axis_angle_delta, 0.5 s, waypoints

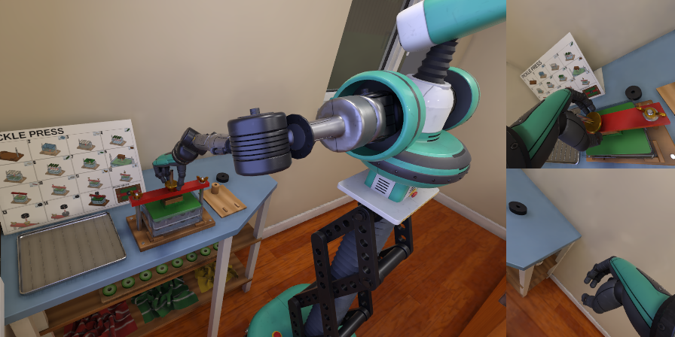R 446 -217 154, -1 0 -100, 98 18 0, 18, tips 15 30 125, 24 63 125, 6 63 126, -10 40 66, -21 39 60. L 431 469 176, 1 1 -100, -97 -25 -1, 44, tips 15 -16 124, 24 -75 126, 6 -76 125, -10 -42 57, -22 -41 51. Base. Camera -253 808 718, 60 -61 -52, -63 -76 15

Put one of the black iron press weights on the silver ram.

right position: 0.0 0.0 0.0; gripper: 1.8; thumb: 0.0 -0.1 0.0; middle: 0.0 0.1 0.0; ring: 0.0 0.0 0.0; little: 0.0 0.0 0.0
left position: 0.0 0.0 1.6; gripper: 4.8; thumb: 0.0 0.1 0.0; index: 0.0 -0.3 0.0; middle: 0.0 -0.2 0.0; ring: 0.0 0.2 0.8; little: 0.0 0.2 0.7
base: 0.0 0.0 0.0
